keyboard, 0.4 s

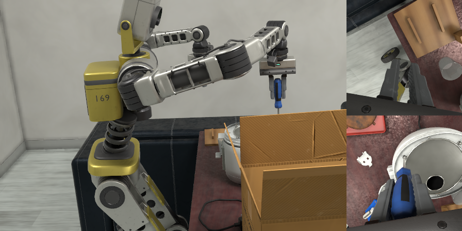R 306 496 1549, 3 100 0, -99 3 13, 24. L 82 574 2014, -1 100 0, 72 0 -70, 15. Base. Camera 817, -2 33 94, 100 7 0

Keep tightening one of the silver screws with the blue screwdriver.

R> d1 w2 e46 x24
